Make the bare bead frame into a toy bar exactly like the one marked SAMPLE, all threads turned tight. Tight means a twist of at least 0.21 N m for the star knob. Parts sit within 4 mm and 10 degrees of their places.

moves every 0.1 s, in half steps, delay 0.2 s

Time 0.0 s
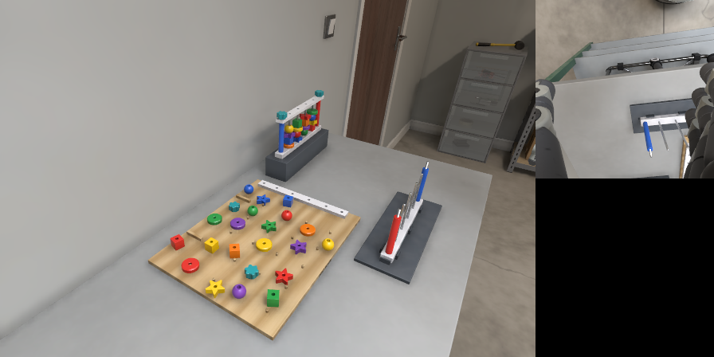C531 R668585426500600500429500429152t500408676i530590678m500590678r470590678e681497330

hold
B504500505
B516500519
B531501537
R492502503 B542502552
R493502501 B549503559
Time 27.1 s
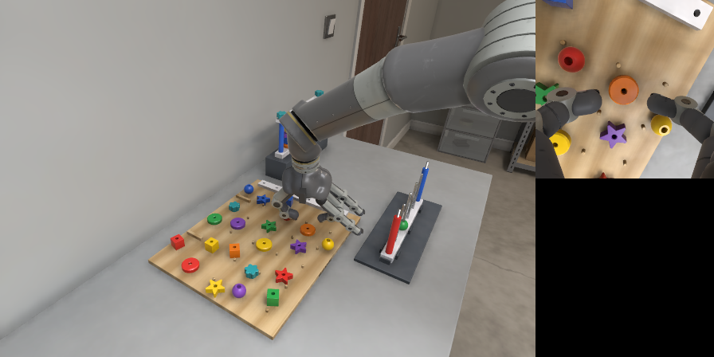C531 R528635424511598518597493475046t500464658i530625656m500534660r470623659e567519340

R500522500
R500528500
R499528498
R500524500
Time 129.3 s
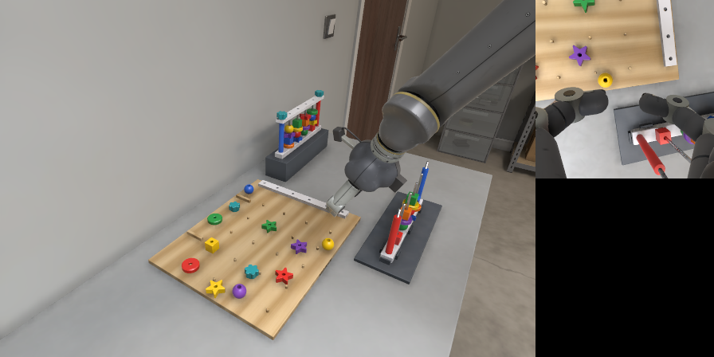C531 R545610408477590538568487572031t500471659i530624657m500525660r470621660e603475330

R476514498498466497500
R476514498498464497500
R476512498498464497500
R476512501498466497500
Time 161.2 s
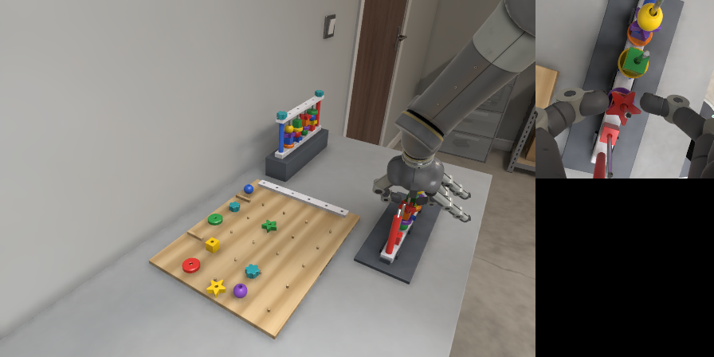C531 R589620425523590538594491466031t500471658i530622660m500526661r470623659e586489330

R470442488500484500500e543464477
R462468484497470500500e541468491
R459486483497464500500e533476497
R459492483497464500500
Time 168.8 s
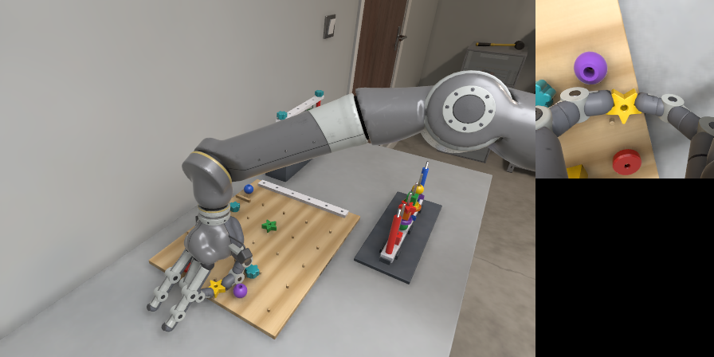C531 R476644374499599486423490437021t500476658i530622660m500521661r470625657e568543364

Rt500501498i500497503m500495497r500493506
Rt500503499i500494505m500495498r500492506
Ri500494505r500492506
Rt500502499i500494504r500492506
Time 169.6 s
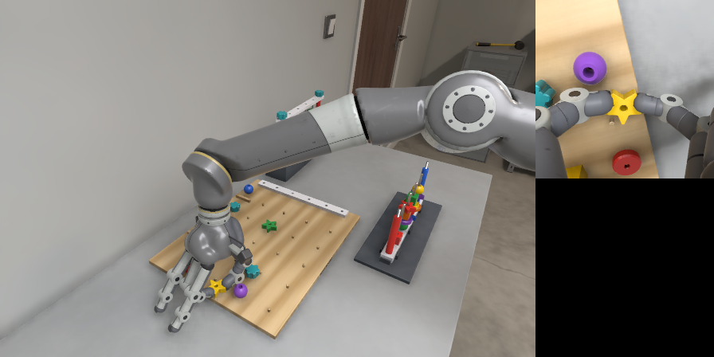C531 R477644374499599486423490437020t500476658i530610669m500520660r470610668e568543364

R500490500
R503474500i500505496r500502499
R510458503500502500500
R531442511500512500500
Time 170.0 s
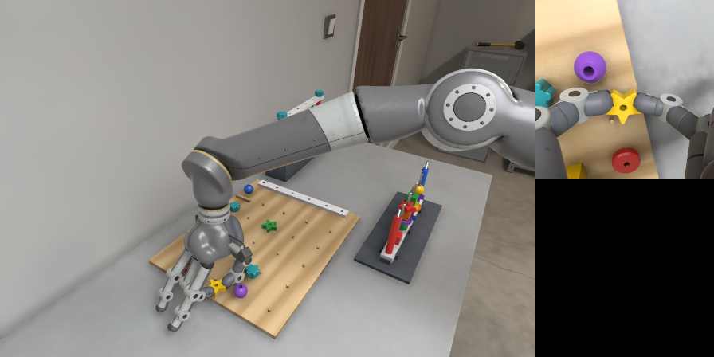C531 R477643374499599486423490437020t500476658i530611668m500519660r470608669e569542364

R555434518500522500500e552404538
R570436524500530500500
R574446526500534500500
R574454526499536498500t500503499m500496499
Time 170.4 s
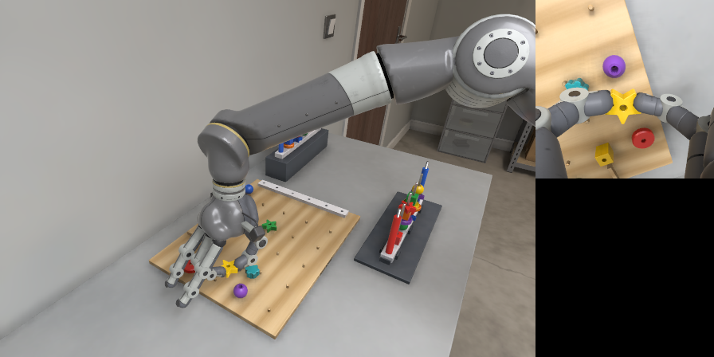C531 R485630377496599487416490447020t500476658i530611668m500519660r470610668e576527369

R575460525499536498500r500499501
R572464525499534498500i500504497m500495498r500497502
R571466523499534498500t500504499i500503498r500496503
R570470524499534498500i500501499r500496502
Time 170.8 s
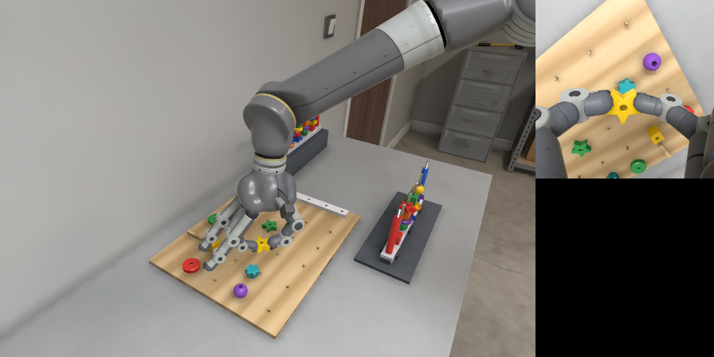C531 R502620383493599488404490472020t500476658i530611668m500519660r470610668e590507373

R570472524499534498500t500504498m500495498r500496502
R568474523499534498500i500499500
R568476523499536498500i500496502r500495502
R570478524499536498500i500494504
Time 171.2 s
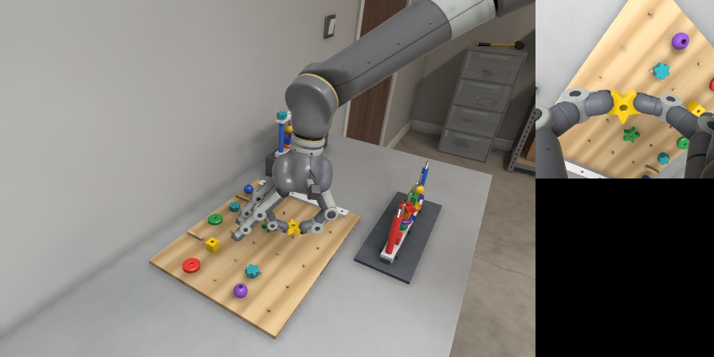C531 R517613388490599490401489499019t500476658i530612668m500519660r470605671e603493373

R570478524499534498500i500493504
R571478523502534499500
R571480523502534499500
R571482523499534498500i500496502
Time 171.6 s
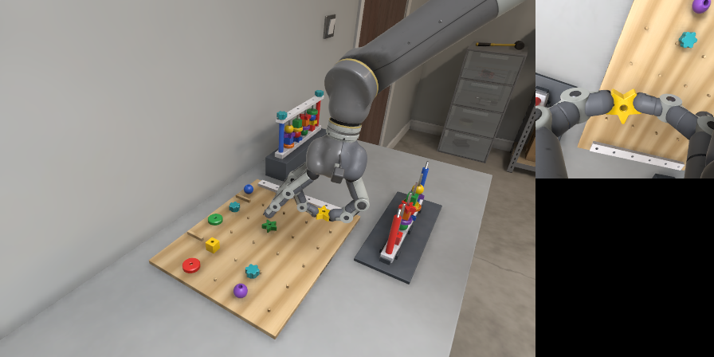C531 R532608394487599493404490526019t500476658i530605672m500519660r470600673e614483369

R574484526499534498500
R576486527499534498500
R578488526500534500500
R582492527500534500500
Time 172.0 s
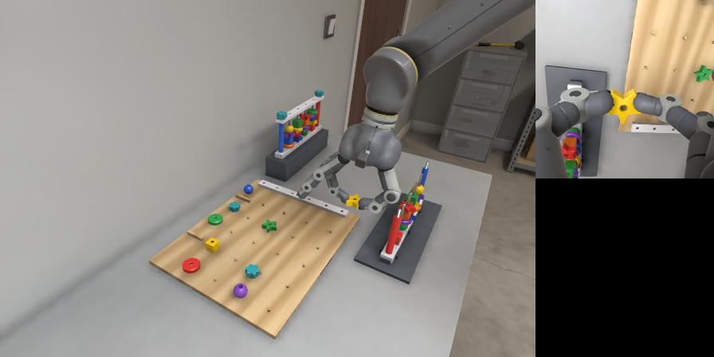C531 R549605399486599497415490551019t500476658i530601674m500519660r470600673e624475363

R585498531499534498500
R587510531499534498500
R583522529500532500500
R559532520502522499500
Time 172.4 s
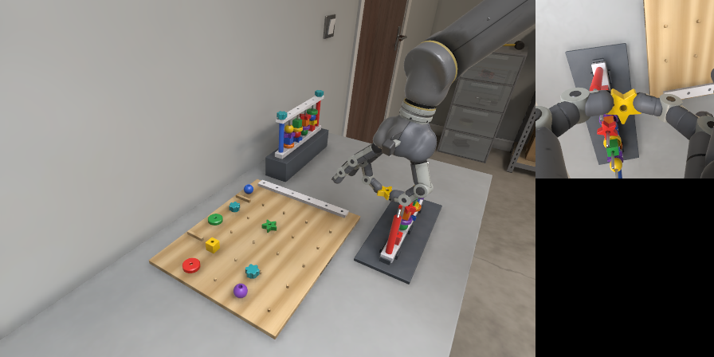C531 R567603406485599500431490572019t500476658i530600674m500519660r470600673e633470358

R530536510500510497500
R511524504
R503508500500500500500t500502499i500502499m500496499r500502499
Ri500505497m500497499r500505498
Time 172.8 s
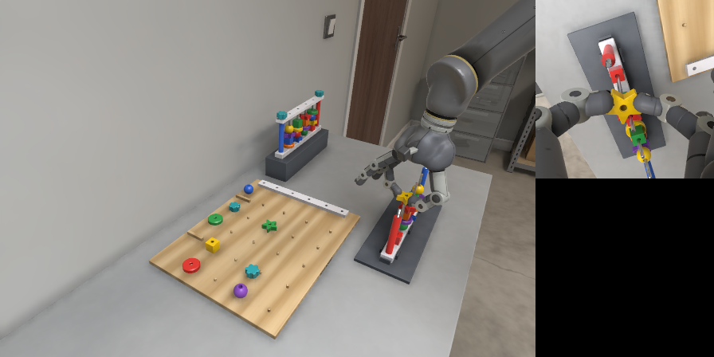C531 R578610410486599502442490581019t500476658i530600674m500519660r470600673e635470359

Ri500507496r500507497
Ri500507496r500506497
Ri500505497r500504497
hold
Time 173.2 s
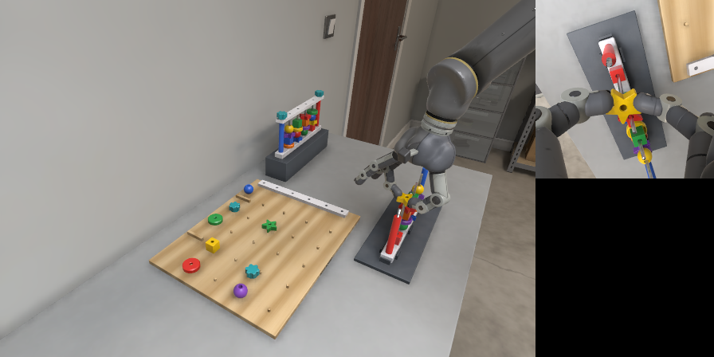C531 R579611410486599502442490581020t500476658i530605671m500519661r470606671e635470359

hold
R498502501
R498504501
R500504500
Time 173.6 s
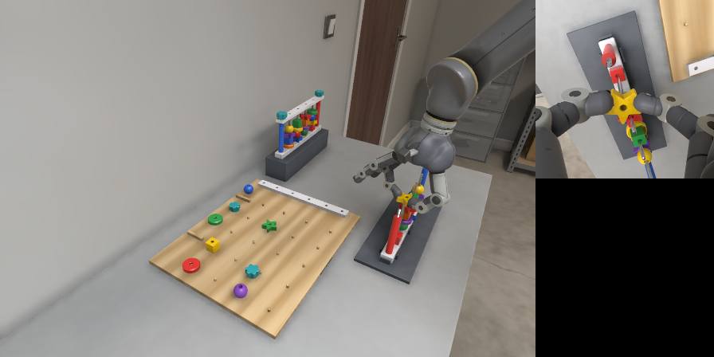C531 R578611410486599502442490581020t500476658i530609669m500519661r470609668e635470359

R500504500
R500506500
R500506500
R500506500
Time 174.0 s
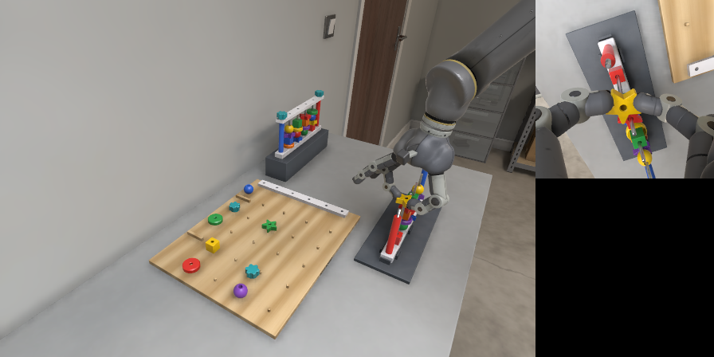C531 R578612410486599502442490581020t500476658i530609669m500519661r470609668e635471360

R500506500
R500508500
R500514500
R500530500
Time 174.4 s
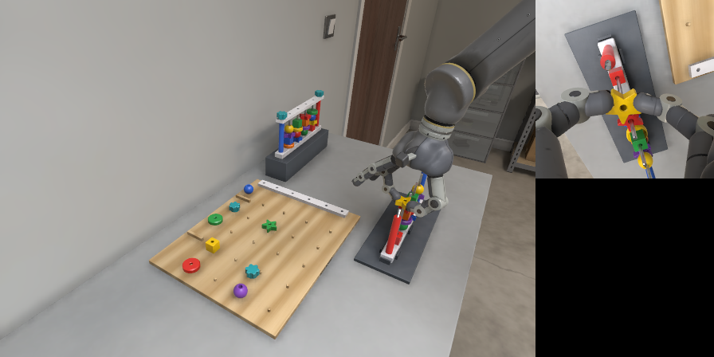C531 R578613410486599502442490581020t500476658i530609669m500519661r470609668e634471361

R500546500
R501558502
R500564500
R500558500
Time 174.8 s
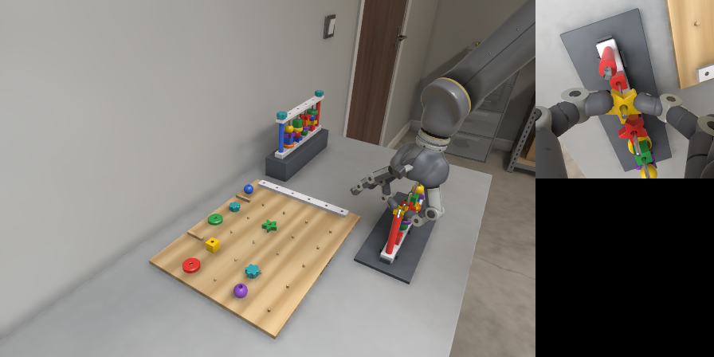C531 R578621410486599502442490581020t500476658i530609669m500519661r470609668e632474365

R500546500t500502499i500501499m500497499r500501500
R502526499t500501500i500501500m500499500
Rt500499500i500500501m500501500r500499500
R500500500t500498500i500499501m500502500r500499500
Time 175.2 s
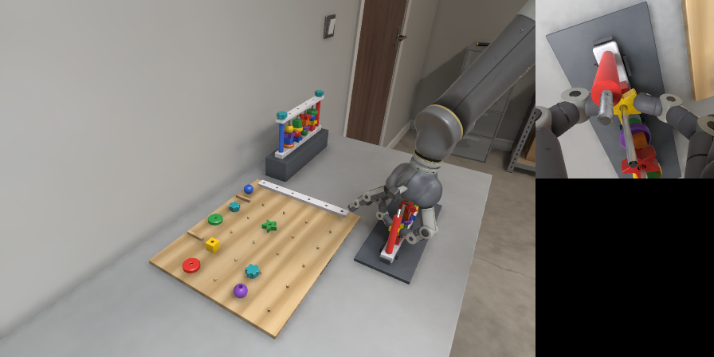C531 R578633410486599502442490581020t500476658i530610668m500519661r470610668e627480373

Rt500496500m500503500
Rt500495500i500500499m500504500
Rt500497500i500508494m500505500r500508495
Ri500512491m500504499r500511492
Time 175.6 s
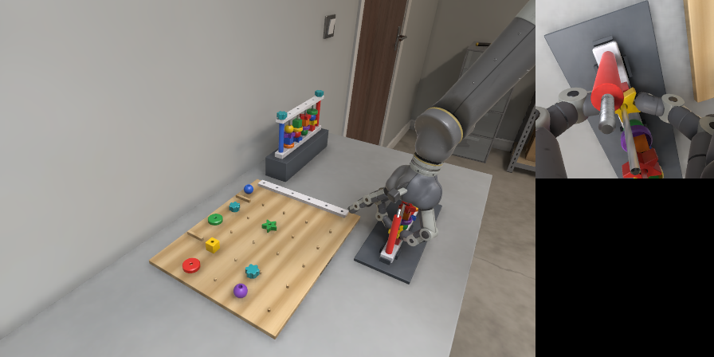C531 R578633410486599502442490581024t500474658i530609669m500521661r470609668e626481373

Ri500511491m500502499r500511492
R500496500i500508494r500508494
R500480500i500505496r500505496e512490493
R500462500t500501500e521480481
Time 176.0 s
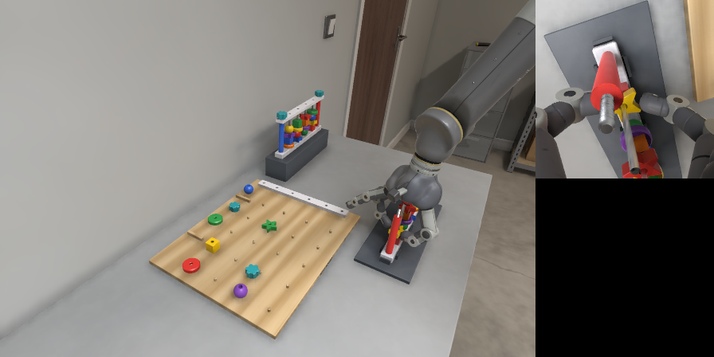C531 R578633410486599502442490581031t500471658i530620660m500526660r470620660e626481373

R502444499r500501499e525472468
R499430498t500496500i500503497m500504500r500501499
R497424502500502500500t500490503m500513506
R494424505498506501500t500486512m500516516
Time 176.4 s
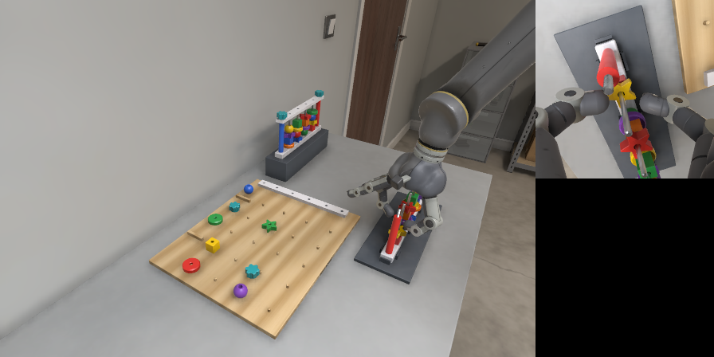C531 R578623410486599503442490581031t500472658i530621660m500526660r470624658e630477369

R487430510497510502500t500476517m500523516
R481438515495516504500t500474513m500525510
R473450521496522505500t500473506m500527503
R467464526496526508500t500470502m500527501
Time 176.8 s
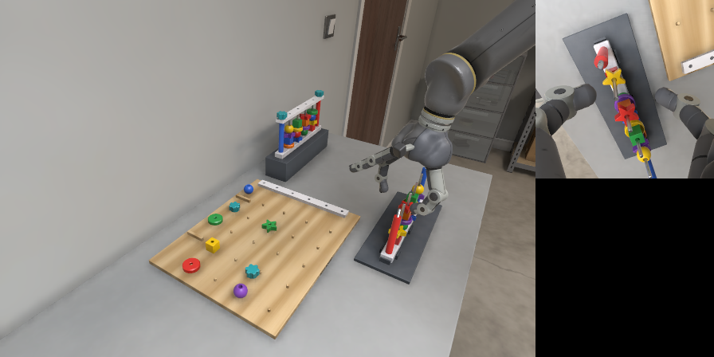C531 R576607411484599503447489584074t500452672i530622660m500549677r470624657e636470359

R462474529497528510500t500470499m500523500
R459484532497530510500t500482501m500519500
R458490530499530508500t500491500m500511499
R460494531499528508500t500496500
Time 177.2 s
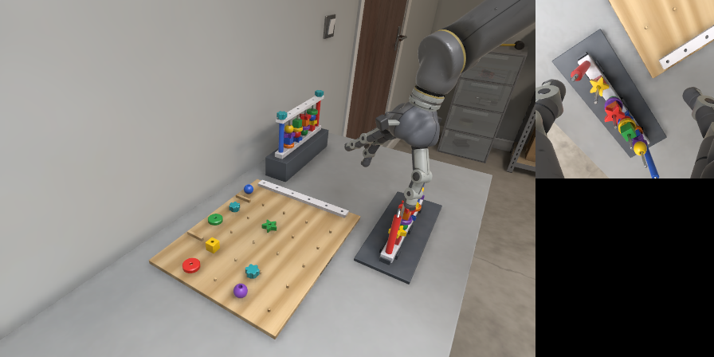C531 R568599417479598504466489594144t500415677i530622659m500583679r470624657e635470358

R459498529500528510500t500496499m500501500
R462500529500528510500
R462502529500528510500t500498499
R461502528502530509500
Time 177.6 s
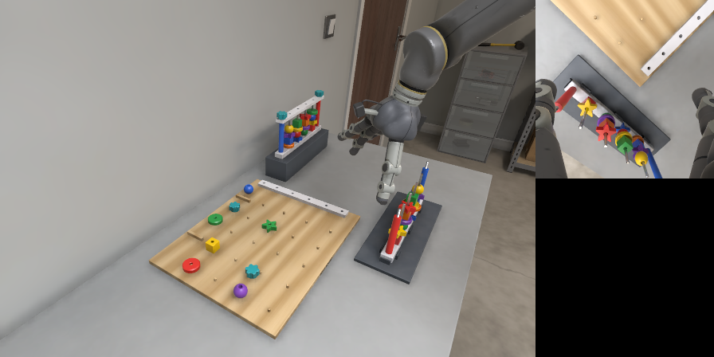C531 R559598424474596508489489599152t500408676i530622659m500591678r470624657e631472361

R464504528503530510500
R464506525503528510500
R465504527505528509500
R465506527505528509500
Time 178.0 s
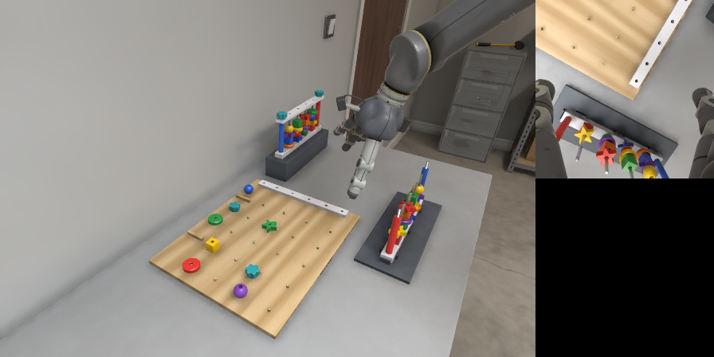C531 R551599431470594515513489599152t500407676i530622659m500591678r470624657e626474363

R466508524505528509500
R466508524505530509500
R466510524505530509500
R464510525506528508500
